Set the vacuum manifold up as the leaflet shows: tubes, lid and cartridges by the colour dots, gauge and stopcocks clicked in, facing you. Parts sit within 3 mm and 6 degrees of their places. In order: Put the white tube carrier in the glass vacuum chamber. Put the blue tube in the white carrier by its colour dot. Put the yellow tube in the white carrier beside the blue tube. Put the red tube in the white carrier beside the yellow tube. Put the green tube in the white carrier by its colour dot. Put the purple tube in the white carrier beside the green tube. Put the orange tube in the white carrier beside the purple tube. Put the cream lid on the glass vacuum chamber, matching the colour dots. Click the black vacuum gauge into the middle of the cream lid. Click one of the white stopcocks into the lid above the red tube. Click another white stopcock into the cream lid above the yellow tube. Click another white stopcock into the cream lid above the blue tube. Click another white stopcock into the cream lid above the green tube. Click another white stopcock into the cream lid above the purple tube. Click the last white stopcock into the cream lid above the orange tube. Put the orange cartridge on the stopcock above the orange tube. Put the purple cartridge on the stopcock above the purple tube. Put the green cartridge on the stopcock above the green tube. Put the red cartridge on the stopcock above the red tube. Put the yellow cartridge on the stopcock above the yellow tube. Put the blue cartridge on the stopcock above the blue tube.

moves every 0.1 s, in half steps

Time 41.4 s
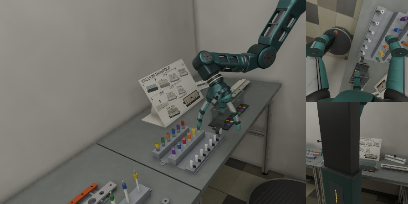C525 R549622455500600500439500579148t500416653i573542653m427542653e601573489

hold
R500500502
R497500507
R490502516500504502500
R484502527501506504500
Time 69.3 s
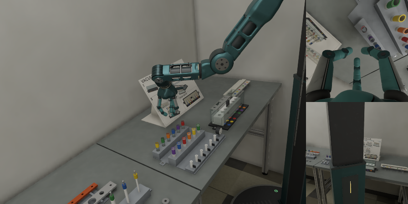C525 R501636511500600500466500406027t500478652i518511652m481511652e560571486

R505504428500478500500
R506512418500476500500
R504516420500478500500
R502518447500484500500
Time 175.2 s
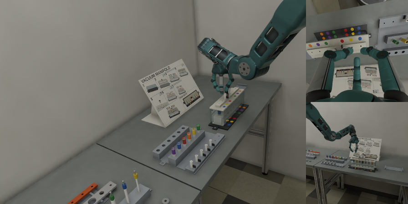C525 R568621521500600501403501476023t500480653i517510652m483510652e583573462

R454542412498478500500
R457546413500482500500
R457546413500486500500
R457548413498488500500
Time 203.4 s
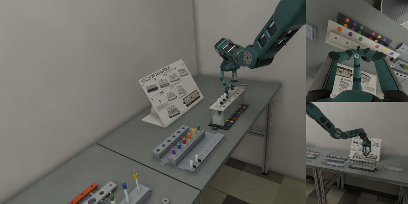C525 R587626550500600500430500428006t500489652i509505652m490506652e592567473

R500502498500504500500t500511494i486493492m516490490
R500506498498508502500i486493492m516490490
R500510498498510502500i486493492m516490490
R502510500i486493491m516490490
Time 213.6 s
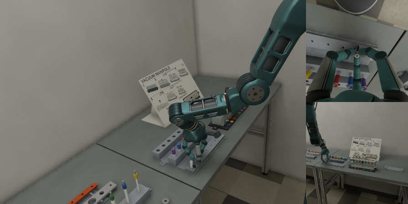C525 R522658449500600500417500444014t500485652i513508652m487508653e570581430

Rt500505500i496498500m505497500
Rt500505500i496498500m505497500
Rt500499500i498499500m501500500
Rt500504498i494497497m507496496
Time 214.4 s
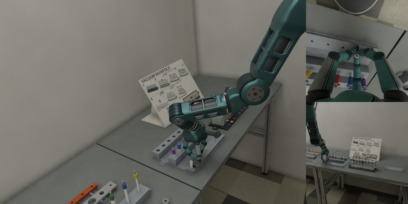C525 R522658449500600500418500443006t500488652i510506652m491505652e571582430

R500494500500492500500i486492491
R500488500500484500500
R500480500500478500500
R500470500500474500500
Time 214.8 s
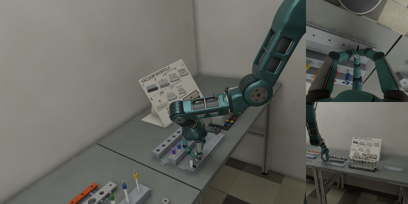C525 R522655449500600500426500433006t500488652i510506652m491505652e573582430

R503460504500472500500
R511454517500476500500
R521454533500482500500
R537456557
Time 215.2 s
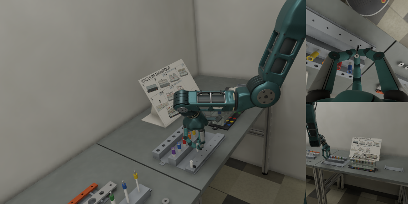C525 R524646452500600499437499423006t500488652i510506652m491505652e579585429

R548460576
R554462587500506500500
R554464589500512500500
R555464587502516498500
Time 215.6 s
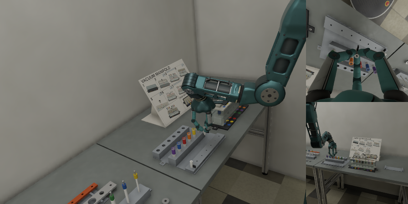C525 R537637471499600499433499426006t500488652i510506652m491505652e586586433

R554464587502516498500
R554464587502518500500t500513493i487491491m514490490
R554466587502520500500i487491491m514490490
R554466589502520500500i487491492m514490491
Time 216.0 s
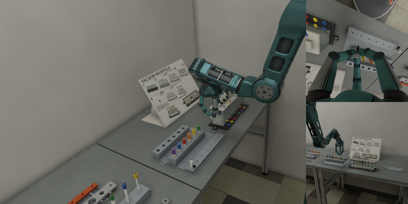C525 R549629490499600499423499436006t500488652i510506651m491505652e587586438

R554466589502518498500i487491492m514490491
R556466589502514498500i487491492m514490491
R555466587502510500500i487491491m514490491
R554466589i487491491m514490491
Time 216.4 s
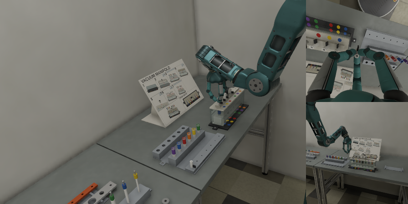C525 R561622509499600499418499443006t500488652i510506652m491505652e586584448

R554468589i487491491m514490491
R556470589i487491492m514490491
R556474589i487491492m514490491
R556476591i487491492m514490491
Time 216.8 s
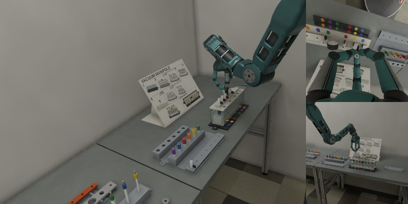C525 R573616528499600499418499443006t500488652i510506652m491505652e587580460

R556478591i487491492m514490491
R556484591i487491492m514490491
R556492591i487490492m514490491
R555510587500498498500i487490491m514490491
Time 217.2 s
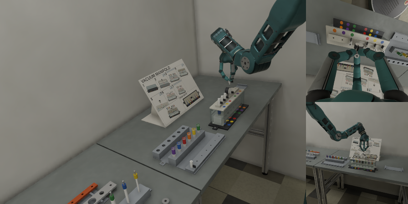C525 R586614547500600499418499443006t500488652i510506652m491505652e589572474

R548528578i487490491m513490491
R535548555502500500500i487490491m513490491
R519558532i487490492m513490491
R506550511i487490492m513489491
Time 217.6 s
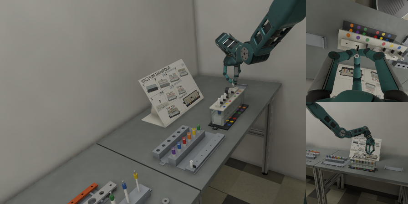C525 R593624557500600498418499442006t500488652i510506652m490505652e592566483

R498530502i487490492m513489491
R498516498i487490491m513489491
R500508498i487490491m513489491
R500504500i487490491m513489491
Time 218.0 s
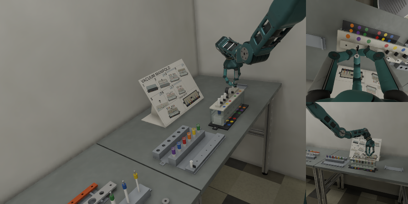C525 R593627557500600499418500442006t500488652i510506652m491505652e592566483

Ri488490491m513489491
Ri488490491m513489491
Ri488490492m513489491
Ri488490492m513489491
Ri488490492m513489491
Ri488490492m513489491
Ri488490492m513489491
Ri488490492m513489491
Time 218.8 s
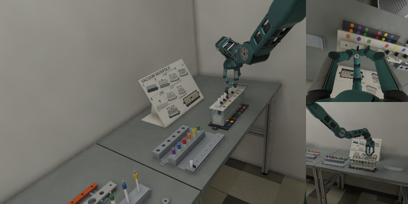C525 R593627557500600499418500442006t500488652i510506652m491505652e592566483

R498504498504504499500i488490492m513489491
R498510498506506497500i488490491m513489491
R498512498506504497500i488490491m513489491
R498510500502502500500i488490491m513489491
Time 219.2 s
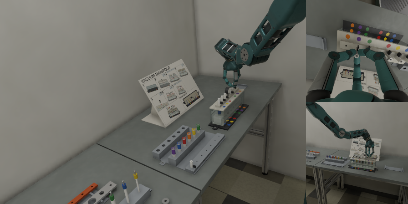C525 R592629557501600502417503445006t500488652i510506651m491505652e592567482

R500510500i488490492m512489491
R500512500i488490492m512489491
R500512500t500514492i488490492m512488491
R500516498t500513493i489490493m512489492
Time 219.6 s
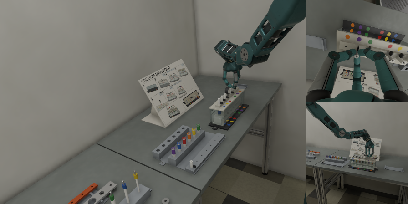C525 R592630557501600503416503445006t500488652i510506651m491505652e591566482

R500520498i489490493m512489492
R500524498t500513493i489490493m512489492
R499528496i489490493m512489492
R501530494i490490493m512489492
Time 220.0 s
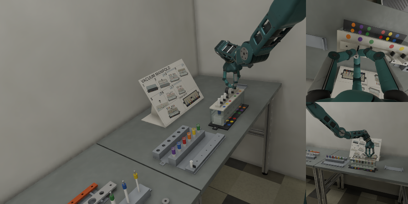C525 R592632557501600503416503445006t500488652i510506651m490506652e591566483

R500522500t500512494i485492491m516491490
R500520498
R500524498
R500526498
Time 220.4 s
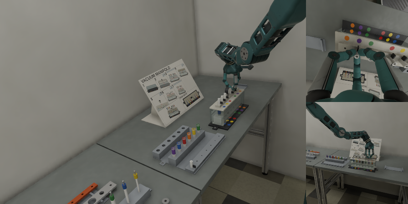C525 R592633557501600504416503445005t500489652i510506651m491505651e591565483

R500526498
R499504506500500500500
hold
hold
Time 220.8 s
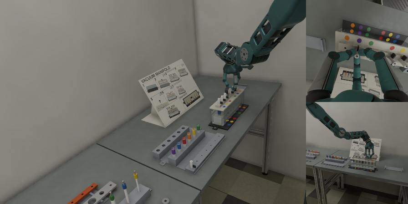C525 R592633557502600504416503445006t500488652i510506651m491505651e591566482

hold
hold
hold
R499502506t500507496i491495495m509495495
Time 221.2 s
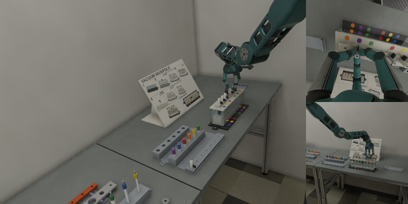C525 R592633557502600504416503445006t500488652i510506651m491505651e591566482

R499496506t500501499i498499499m502499499
R499498506t500499500i501500500m499500500
R499502506t500499500i501501500m499501500
Rt500498500i501501500m498501500
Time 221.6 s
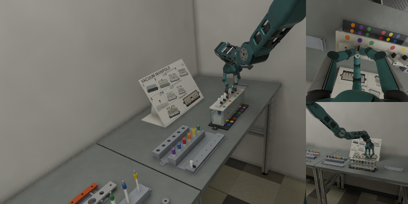C525 R592633558502600503416503445010t500487652i513507652m490506652e591566482

Rt500497500i501501499m498501500
Rt500495500i503502499m495503500
Ri504502500m495503501
Ri504502501
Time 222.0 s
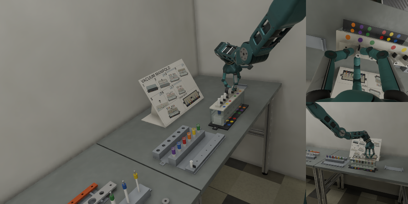C525 R592633558501600504416503445018t500482652i516509651m486508652e591566483

Rt500498501i502501501m497502501
R502498498
R502490498
R500478500
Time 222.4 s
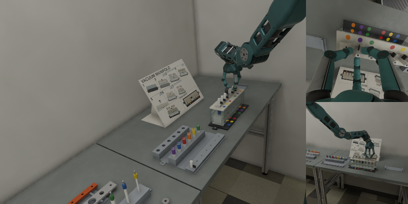C525 R592631558501600504416503445023t500480653i518510652m483510653e591566482

R498456498
R492440489
R479444465498500500500
R463458439
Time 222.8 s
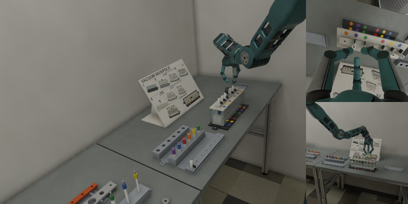C525 R589620553501600504416503445023t500480653i518510652m483510653e591569479

R450478421
R444494411
R442506408
R442512408
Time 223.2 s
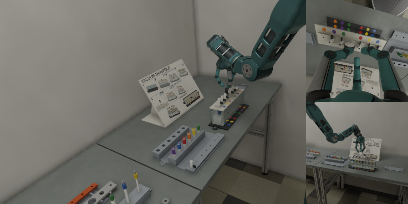C525 R577619535501600504416503445023t500480653i518510652m483510653e588577466

R442518408496498501500
R442520408
R444522409
R444524409
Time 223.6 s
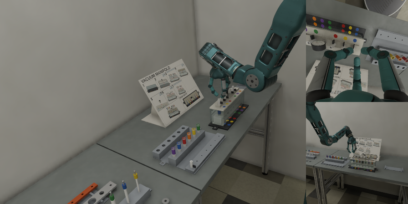C525 R565623515501600503417502444023t500480653i518510652m483510653e586582453

R444524409
R444524409496498501500
R444526411496492501500
R444526411498486500500
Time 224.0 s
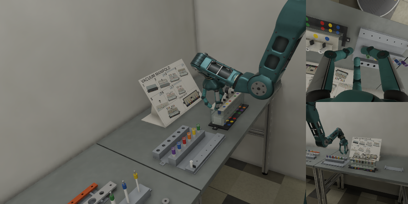C525 R552628496501600502419502441023t500480653i518510652m483510653e586585443

R444526411498480500500
R446526411498476502500
R446526413496476503500
R444528411496476501500
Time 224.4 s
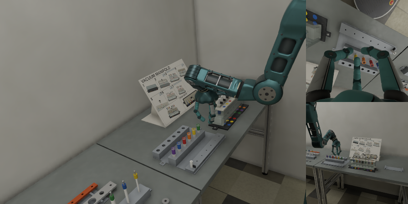C525 R540634478501600501430501429023t500480653i518510652m483510653e586586436

R442528412498478500500
R442528412498480502500
R445528413498484502500
R446528411498488500500
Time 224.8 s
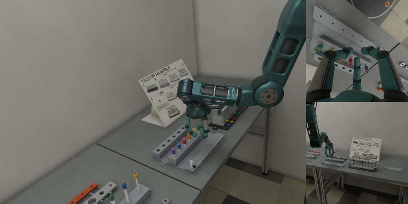C525 R528640459500600501440501420023t500480653i518510652m483510653e582586431

R446530413498492500500
R447532417496498501500
R455536430496508501500
R466538447498516500500
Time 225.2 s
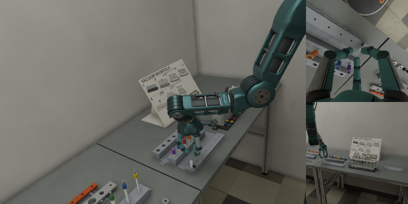C525 R517647442501600500439501421023t500480653i518510652m483510653e573583427

R482542472498520502500
R495544491498524502500
R502536500498528500500
R500522502500532500500
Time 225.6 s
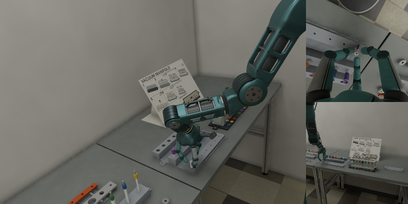C525 R516655440500600500425500433023t500480653i518510652m483510653e567580427

R500514502500528500500
R500510500500522500500
R500506500
R500504500
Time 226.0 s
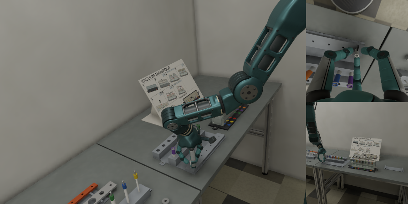C525 R516657440500600500417500444023t500480653i518510652m483510653e564578428

hold
R500500500
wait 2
R500502500
R500504502500498500500t500504500i498499500m503498500
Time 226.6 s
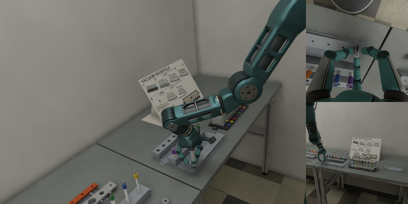C525 R516658440500600500417500444023t500480653i518510652m483510653e563578428

Rt500506500i496498500m505497500
Rt500506500i496498500
Rt500506500i496498500m505497500
Rt500506500i496497500m505497500
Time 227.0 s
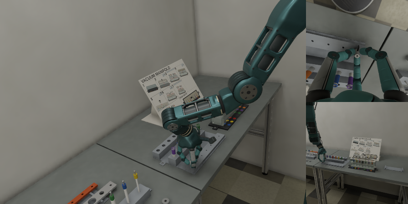C525 R516658441500600500418500443012t500487653i514508652m488507653e563578428

Rt500506500i496497500m505497500
Rt500501499i495497500m501499499
Rt500505497i496498497m506497496
Rt500510494i490494493m512493492
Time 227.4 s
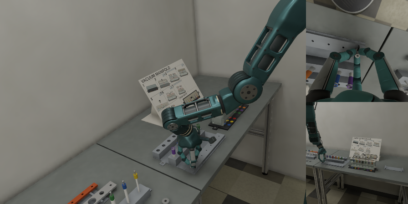C525 R516658441500600500418500443008t500489653i511507653m489506653e563578428

Rt500514493i487492491m517490490
R500500500500498500500t500511495i489494494m513492493
R500498500500496500500
R500496500500492500500
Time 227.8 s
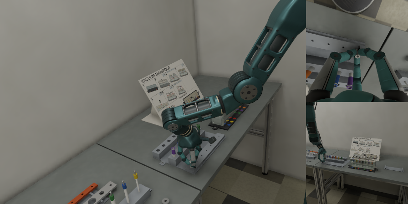C525 R516658441500600500419500442006t500490653i511506652m489506653e563578428

R500490500500484500500m514492492
R500486498500476500500
R502486500500470500500
R502482500500466500500
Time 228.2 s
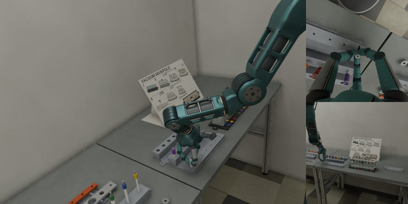C525 R516656440500600500429500429006t500490653i511506652m489506653e567580427

R500460500500468500500
R503440504500472500500
R513440522500478502500i489494494m514491492
R529452546500484500500t500512494i487493493m516490490
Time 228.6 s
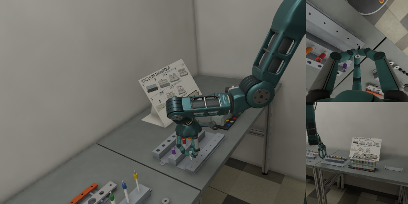C525 R517645442500600500445500416006t500490653i511506652m489506653e573583426

R545462570t500513493i486492492m517489489
R555466585500500500500t500514492i485492491m518489488
R558468590500508500500i485492491m518489488
R558470590500514500500i485492491
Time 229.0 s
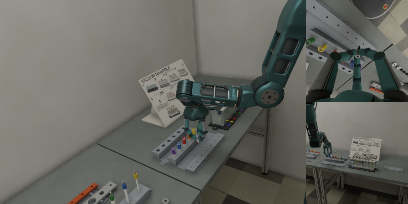C525 R526638456500600499447499415006t500490652i511506652m490506653e583586430

R558470590502516500500
R558470590502518500500
R558470590502522498500
R558472590502524498500
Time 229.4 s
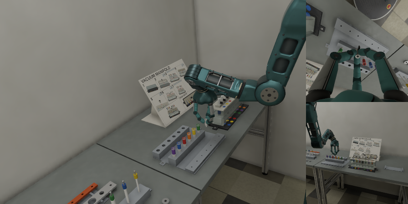C525 R539632475499600499437499422006t500491652i511506652m490506653e587586435

R558472590502526500500
R556472591502526500500
R556472591502524498500
R558472592502522498500
